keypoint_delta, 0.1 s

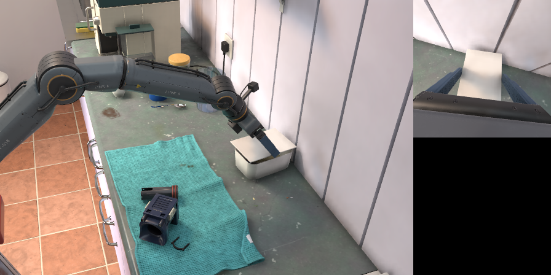R 192 843 1176, 52 81 29, 47 1 -88, 120. Camera 943, 1 58 82, 100 -1 0

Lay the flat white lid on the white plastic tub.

R501502500504500492495500508
